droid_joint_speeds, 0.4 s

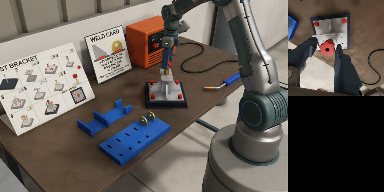R joints 2 33 91 0 56 138, 620 -23 1010, 0 1 -100, 64 -77 0, 52. Torso joints 187. Base. Camera -409 708 1640, 72 -42 -55, -49 -87 1

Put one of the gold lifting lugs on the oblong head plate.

[0.00, -0.05, -0.04, 0.00, 0.10, -0.02, 0.42, 0.000, 0.000, 0.000, 0.000]
